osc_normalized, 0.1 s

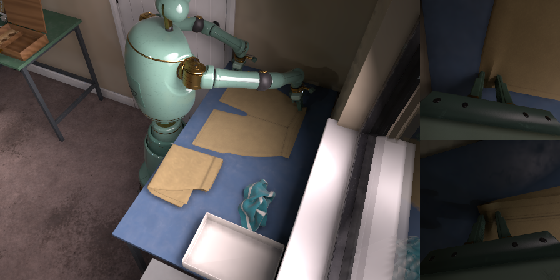R 653 -403 17, 19 -28 -94, -83 -56 0, 24. L 513 5 14, 0 -1 -100, -83 -56 0, 24. Base. Camera -473 -1265 1338, 33 54 -77, 85 -52 0

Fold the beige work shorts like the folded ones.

[-0.001, -0.004, 0.000, 0.000, 0.000, 0.000, 0.60, -0.002, -0.004, 0.001, -0.003, -0.004, 0.000, 0.61, 0.000, 0.000, 0.000]
